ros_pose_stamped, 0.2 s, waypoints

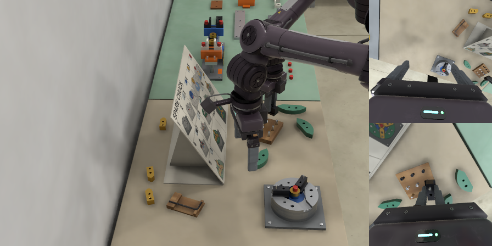R 274 -444 83, 0 0 -100, -79 -61 0, 18. L 506 80 367, 0 0 -100, 0 -100 0, 110. Base. Camera 757 979 1161, -10 -79 -61, -98 16 -5
right_pose: {position: {x: 0.2744, y: -0.4439, z: 0.0826}, orientation: {x: 0.898, y: -0.441, z: 0.002, w: 0.001}}
right_gripper: {position: 0.0178}
left_pose: {position: {x: 0.5064, y: 0.0802, z: 0.3671}, orientation: {x: -1.000, y: 0.000, z: 0.001, w: 0.001}}
left_gripper: {position: 0.1100}
base: {forward: 0.0000, left: 0.0000, turn_left: 0.000}

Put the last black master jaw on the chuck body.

right_pose: {position: {x: 0.2775, y: -0.4011, z: 0.0897}, orientation: {x: 0.949, y: -0.315, z: 0.001, w: 0.000}}
right_gripper: {position: 0.0000}
left_pose: {position: {x: 0.5061, y: 0.0801, z: 0.3672}, orientation: {x: -1.000, y: 0.000, z: 0.001, w: 0.001}}
base: {forward: -0.0002, left: 0.0000, turn_left: 0.000}
